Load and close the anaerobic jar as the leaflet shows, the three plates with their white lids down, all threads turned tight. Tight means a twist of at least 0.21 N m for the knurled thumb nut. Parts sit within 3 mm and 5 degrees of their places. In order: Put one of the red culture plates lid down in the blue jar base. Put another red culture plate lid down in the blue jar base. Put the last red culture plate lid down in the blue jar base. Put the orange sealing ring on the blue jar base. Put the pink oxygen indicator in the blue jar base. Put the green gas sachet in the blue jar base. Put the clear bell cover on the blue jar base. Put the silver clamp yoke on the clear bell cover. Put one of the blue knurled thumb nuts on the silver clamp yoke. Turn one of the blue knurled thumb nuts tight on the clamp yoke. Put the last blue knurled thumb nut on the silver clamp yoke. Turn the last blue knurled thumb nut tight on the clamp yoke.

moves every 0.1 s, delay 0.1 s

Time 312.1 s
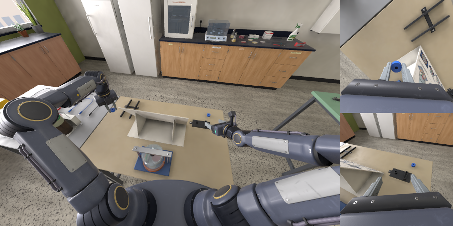C548 R564637353480557580597500524080e593542259 L408631371500600500579500562028e404558296 E501548

L528488446499496500500
L536498449499495499500
L541504451500495499500
L544508453500495499500
L545509454500495500500
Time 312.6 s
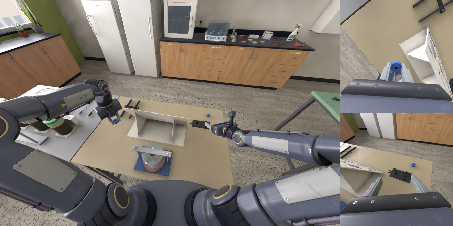C548 R564637353480557580597500524080e593542260 L424629346500600500574500567028e409543275 E501548

L546510453499495500500
L545510454500495499500
L543510456500495499500
L541512458500495499500
L532515467
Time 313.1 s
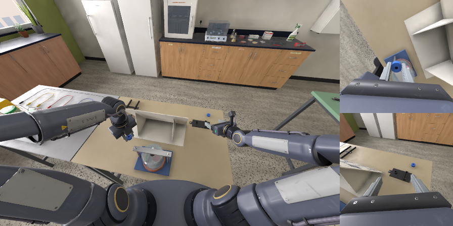C548 R564636353480557580597500524080e593542260 L447634322500600500567500574028e416537262 E501548

L521516478499498500500
L511513488
L504509495
L500505499
L499504499
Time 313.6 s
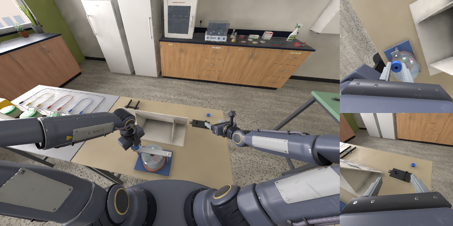C548 R564637353480557580597500524080e593542260 L455641314500600500565501576028e417537264 E501548

hold
hold
hold
L499500500
L497501501501500500500
L496502502
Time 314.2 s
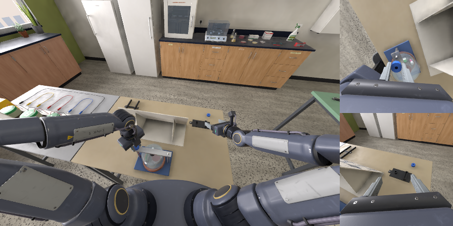C548 R564637353480557580597500524080e593542260 L455642315500600500565501576028e416537265 E501548

L495501503
L495501503
L495501502
L495502502
L496502502
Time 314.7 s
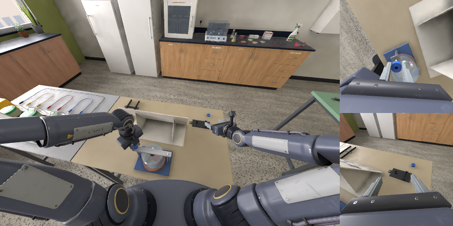C548 R564637353480557580597500524080e593542260 L453643317500600500565500576028e416537265 E501548

L498503501
L500503499501500499500
L500504499
L500505499
L500506499
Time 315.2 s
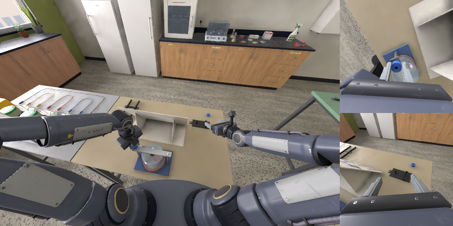C548 R564637353480557580597500524080e593542260 L452645317501600501565499576028e415538266 E501548

L500505499
L500504499
hold
hold
hold
L500502499500507500500
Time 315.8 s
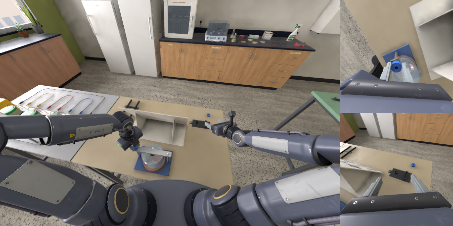C548 R564637353480557580597500524080e593542260 L452647317500600501565499576028e415538269 E501548

L500502499500525500500
L500501499500541500500
L500501499500548500500
L499502499500550500500
L499502499501550500500
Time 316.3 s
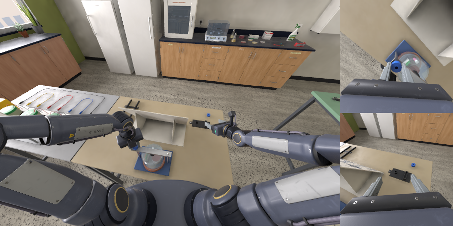C548 R564637353480557580597500524080e593542260 L452647317500600500593500537028e414539269 E501548

L499502499501550501500
L499501500500550501500
L499501500500551500500
L500502500500550500500
L500501500500549501500
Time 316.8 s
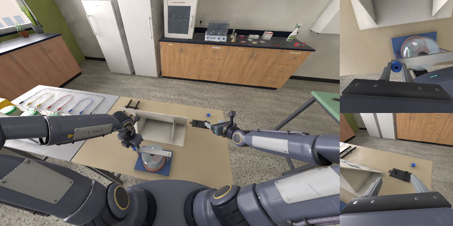C548 R564637353480557580597500524080e593542260 L452647317500600501587500451027e412540269 E501548

L499501499500550501500
L499502500500551501500
L499501500501550501500
L499501500501550501500
L499501500501550501500
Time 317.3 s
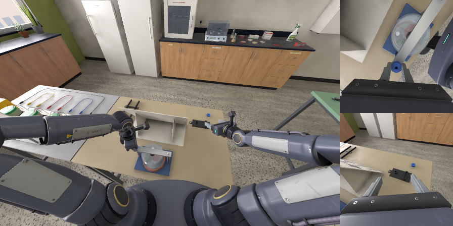C548 R564636353480557580597500524080e593542260 L452647317501600500519500402027e409542270 E501548

L500501500501549501500
L500501500501550501500
L500501500501550500500
L500500500501550500500
L500500500501550500500
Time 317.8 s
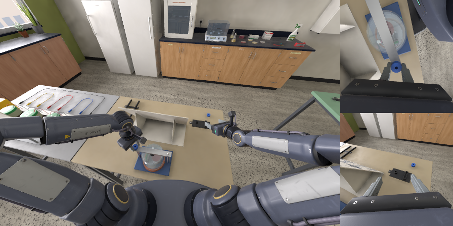C548 R564636353480557580597500524080e593542260 L452647317500600500436500423027e405544272 E501548

L500500500501550500500
L500501500501550500500
L500501500501550500500
L501501500501550500500
L501500500501551500500
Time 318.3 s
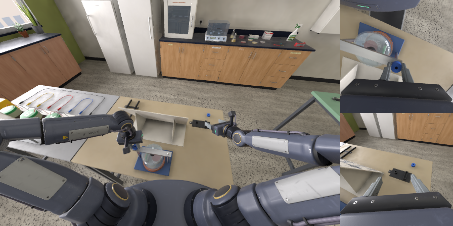C548 R564636353480557580597500524080e593542260 L452647317500600500400500500027e400549274 E501548

L501500500501549500500
L501500500501531500500
L501500500501513499500
hold
hold
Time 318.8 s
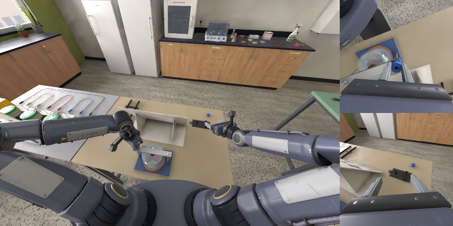C548 R564636353480557580597500524080e593542260 L452647317500600500420500560027e394555277 E501548

L500499499500500500511
hold
hold
hold
hold
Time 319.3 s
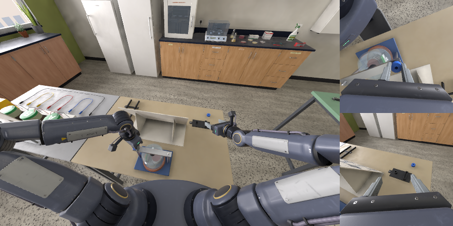C548 R564636353480557580597500524080e593542260 L452647317500600500420500560031e394555276 E501548

hold
L500500499500498500500
L500500499500480499500
L500500499501460499500
L500500499501447500500
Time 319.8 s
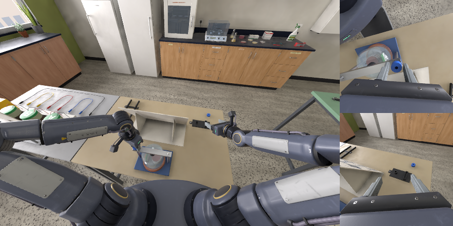C548 R564636353480557580597500524080e593542260 L452647317501600500410500544038e395554276 E501548

L500499498500445500500
L500499499500444499500
L500499499500445499500
L500499499500445500500
L499499499500445500500
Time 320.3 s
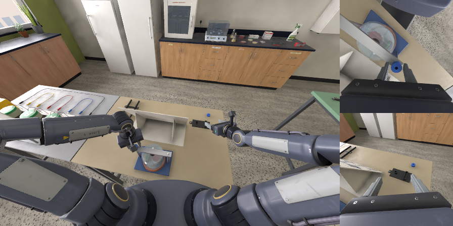C548 R564636353480557580597500524080e593542260 L452647317500600501414501449038e403546272 E501548

L500499499500445499500
L500499499500445499500
L500500499500445500500
L500500499500444500500
L500499499500445500500
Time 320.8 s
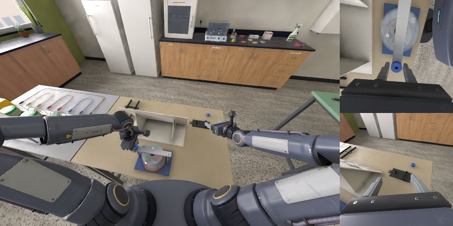C548 R564637353480557580597500524080e593542260 L452647317500600500495500400038e409542271 E501548

L500499499501445499500
L500499499501445500500
L499500498500445500500
L499500499500445499500
L500500499500443499500
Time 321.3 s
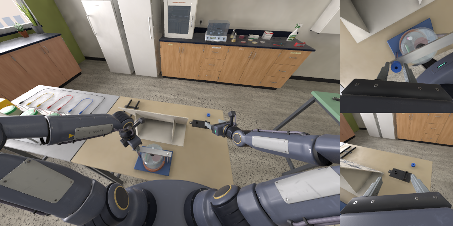C548 R564637353480557580597500524080e593542260 L452647317500600500580500440038e412540270 E501548

L500499499500444500500
L500499499500444500500
L500499499500445500500
L500500498500445500500
L500500499500444500500
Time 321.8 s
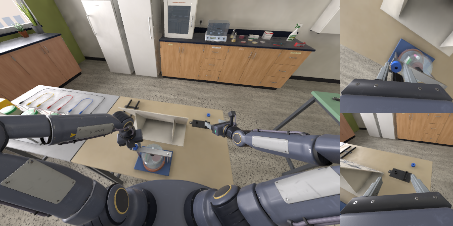C548 R564637353480557580597500524080e593542260 L452647317500600500594500535038e415539269 E501548

L499499499500445500500
L499499499500444499500
L500499499500444499500
L500500498500445500500
L500499499500446500500
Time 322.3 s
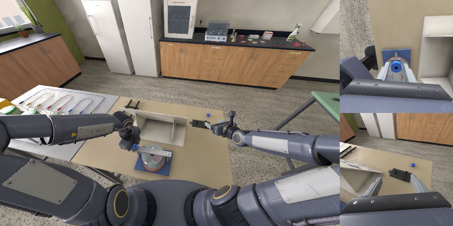C548 R564637353480557580597500524080e593542260 L452647317501600500523499597038e417537268 E501548

L500500499500464500500
L500499499500485500500
hold
L500499499500500500476
hold
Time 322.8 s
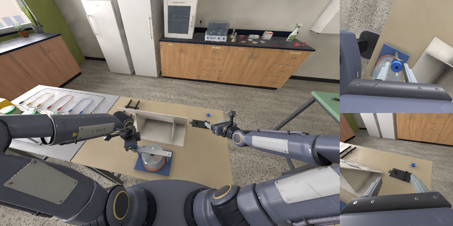C548 R564637353480557580597500524080e593542260 L452647317500600500481500598038e418537268 E501548

hold
hold
hold
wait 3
L499500499501509500500
L499501499501527500500
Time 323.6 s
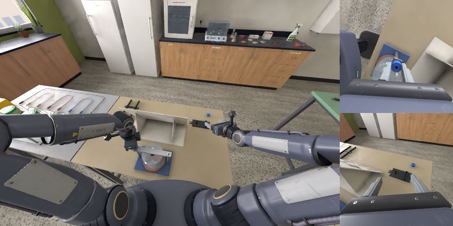C548 R564637353480557580597500524080e593542260 L452647317500600500481500598027e418537268 E501548

L499502499500541500500
L499503499500548501500
L499503499500549501500
L499502499500548500500
L499502499500548500500
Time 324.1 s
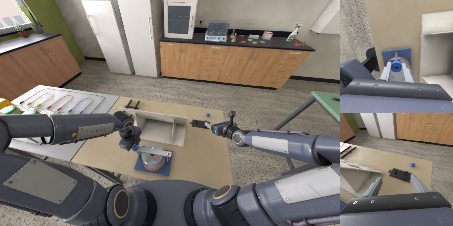C548 R564637353480557580597500524080e593542260 L452647318500600500546500589027e417538269 E501548

L499502499501549500500
L500502499501549500500
L500502499500549501500
L500502499500549500500
L500502499500550500500
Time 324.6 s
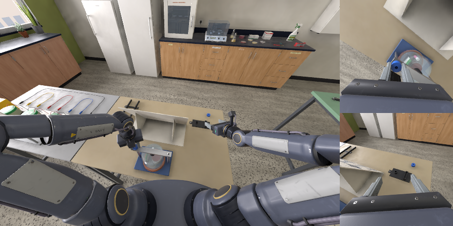C548 R564637353480557580597500524080e593542260 L452647317500600500597500523027e416538269 E501548

L500502500501549500500
L500502500501549500500
L500502500500548501500
L500502499500550500500
L500502499501549500500
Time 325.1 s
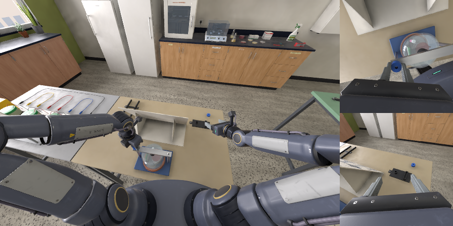C548 R564636353480557580597500524080e593542260 L452647317500600500580500441027e414539270 E501548

L500501499501549501500
L501501499501549501500
L501501499501548501500
L501501499501549500500
L500501499501549500500
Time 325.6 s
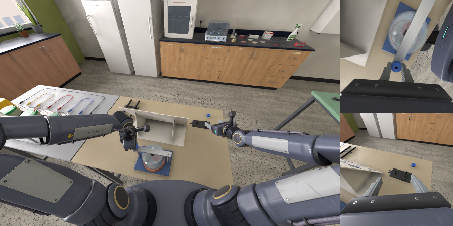C548 R564636353480557580597500524080e593542260 L452647317500600500507500400027e412540270 E501548

L500501499501549501500
L500501499501548501500
L500502499501548500500
L500501499501549500500
L500501498501550500500
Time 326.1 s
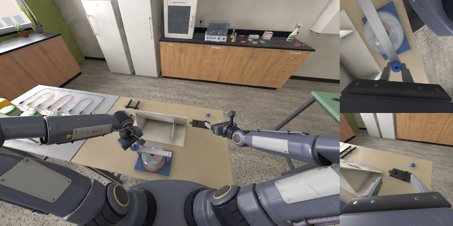C548 R564636353480557580597500524080e593542260 L452647318500600500429500430027e409542271 E501548

L500501498501548500500
L500501498501549500500
L500501498500550500500
L500501498500550500500
L500501498500543500500
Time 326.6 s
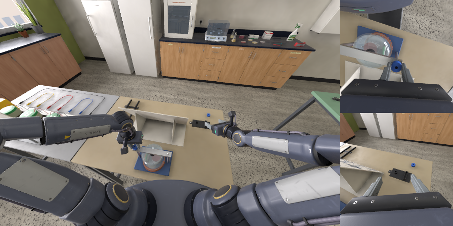C548 R564637353480557580597500524080e593542260 L452647317500600500400500509027e405545272 E501548

L500501498500525500500
L500501498500509500500
hold
hold
L500499499500500500511
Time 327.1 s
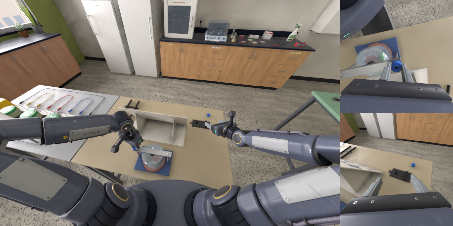C548 R564637353480557580597500524080e593542260 L452647317500600501412500548027e402547273 E501548

hold
hold
hold
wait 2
L500500499500493500500
L499501498500474500500
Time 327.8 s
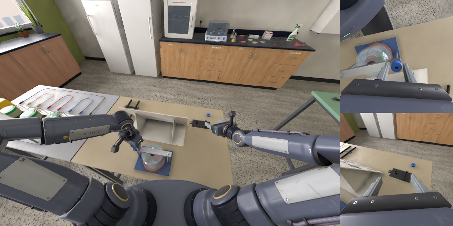C548 R564636353480557580597500524080e593542260 L452647318500600500412500548038e402547273 E501548

L499501498500455500500
L500500498501447500500
L500499499500445500500
L499499499500445499500
L499499499500445499500
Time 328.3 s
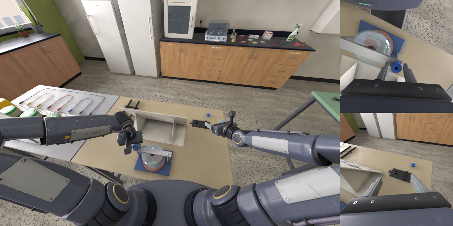C548 R564636353480557580597500524080e593542260 L452647317500600501403500477038e406544272 E501548

L500499498500444500500
L500499499500445500500
L500499499500446500500
L500499499501446499500
L500499499501444500500
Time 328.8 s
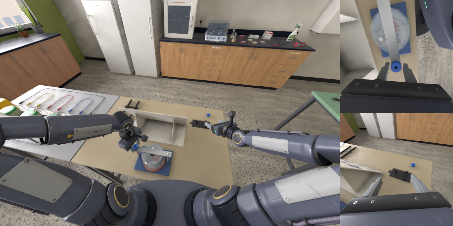C548 R564637353480557580597500524080e593542260 L452647317500600500464500407038e411541270 E501548

L500500499500444500500
L500500499500445499500
L500499499500445499500
L499499498500444500500
L500499499500446500500
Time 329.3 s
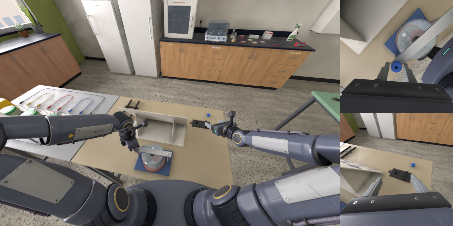C548 R564637353480557580597500524080e593542260 L452647317500600500559500419038e414539269 E501548

L500500499500446500500
L500500499501446500500
L499499499501445500500
L500499499500446499500
L500499499500445499500
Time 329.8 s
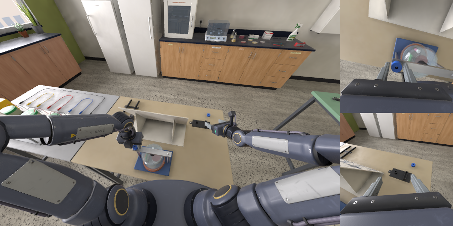C548 R564637353480557580597500524080e593542260 L452647317500600501600500504038e416538268 E501548

L500500499500446500500
L500500499500445500500
L500500499500444500500
L499499499500445499500
L499499499500445499500
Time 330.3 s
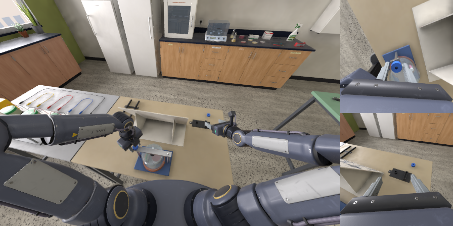C548 R564637353480557580597500524080e593542260 L452647317500600501553499585038e418537268 E501548

L500499498500445500500
L500499499500451500500
L500500499500471500500
hold
L499500498500499500500
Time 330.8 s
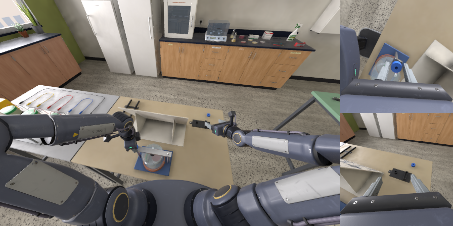C548 R564637353480557580597500524080e593542260 L452647317500600501472499596038e419536268 E501548

L499499498500500500476
hold
hold
hold
hold
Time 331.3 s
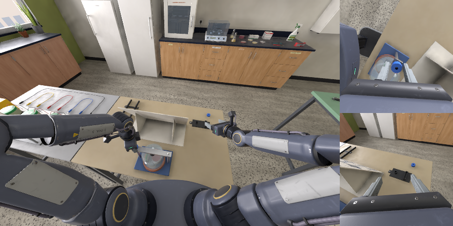C548 R564637353480557580597500524080e593542260 L452647317500600501471499596038e419536268 E501548

hold
hold
hold
L500500499500506500500
L500501499500523500500
L500502499500539500500
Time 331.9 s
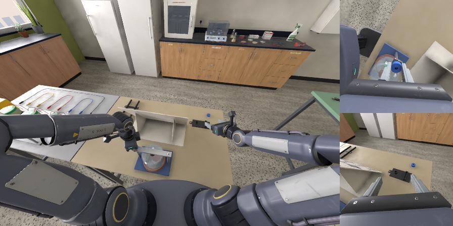C548 R564637353480557580597500524080e593542260 L452647317500600501474499597027e419536268 E501548

L500502499500546500500
L500502499500549500500
L500502499500550500500
L500502498500549500500
L500502498500549501500
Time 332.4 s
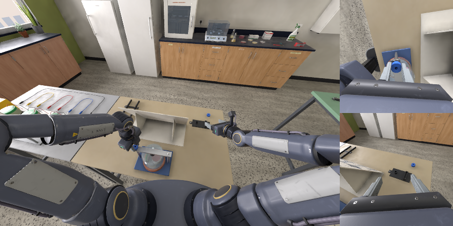C548 R564637353480557580597500524080e593542260 L452647317500600500549499587027e418537268 E501548

L500502498501549501500
L500502498501549500500
L500502498500548500500
L499502498500548500500
L499502497500549500500
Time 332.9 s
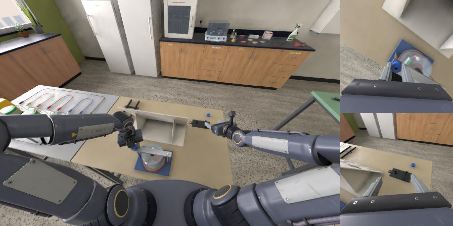C548 R564637353480557580597500524080e593542260 L452647318500600501598500520027e417538269 E501548

L499502497500549501500
L499502497500549501500
L499502498500548500500
L498502498500549501500
L498502498500549501500
